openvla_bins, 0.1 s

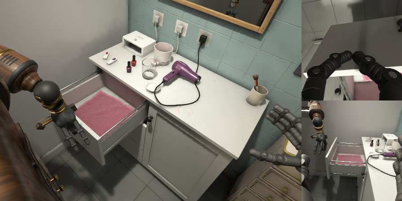R 299 82 488, -78 -50 37, 63 -62 48, 126, tips 0 -75 145, 23 74 147, 0 74 147, -23 74 147. L -325 122 795, 6 64 77, -59 -59 54, 0, tips 0 10 145, 23 -103 129, 0 -6 147, -23 -103 129. Camera 1503, 9 -69 -72

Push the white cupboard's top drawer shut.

128 128 128 128 128 128 255 128 128 128 128 128 128 128 128 128 128 128 128 127 134 131 132 135 126 0 128 125 126 128 128 128 128 133 125 128 129 129
